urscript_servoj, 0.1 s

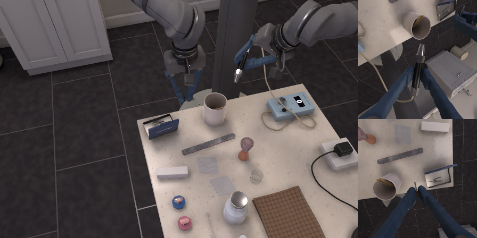R joints 86 14 -94 78 -125 100 -3, 581 -12 902, 3 0 -100, 60 -80 1, 4. L joints 70 51 -72 108 -98 91 -150, 445 118 961, -22 -54 -81, 14 -84 53, 17. Camera 1153 206 1611, -55 -23 -80, -36 93 -2
servoj([1.5012, 0.2386, -1.6479, 1.3535, -2.1761, 1.7442, -0.0606]) # right
rq_move(246) # right
servoj([1.2179, 0.8862, -1.2607, 1.8847, -1.7098, 1.5890, -2.6239]) # left
rq_move(219) # left

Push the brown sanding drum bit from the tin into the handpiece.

servoj([1.5191, 0.2379, -1.6621, 1.3646, -2.1579, 1.7092, -0.2154]) # right
rq_move(255) # right
servoj([1.2184, 0.8862, -1.2605, 1.8841, -1.7088, 1.5901, -2.6243]) # left
rq_move(255) # left
